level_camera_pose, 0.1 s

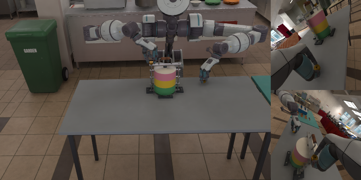R 74 763 1594, 9 100 -3, 87 -9 -49, 12, tips 21 35 153, 23 79 155, 9 55 79. L 461 968 1673, -5 100 -5, 73 7 68, 11, tips 21 -36 153, 23 -80 155, 9 -55 79. Camera 1001, -2 53 85, 100 4 0
R518691648509600497587491451012t500500500i500500500m500500500 L615742668495600495573507568011t500500500i500500500m500500500

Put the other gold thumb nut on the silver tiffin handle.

R518691648509600497587491451000t501510498i501491497 L612734667495600495569507572000t501489497i501511497
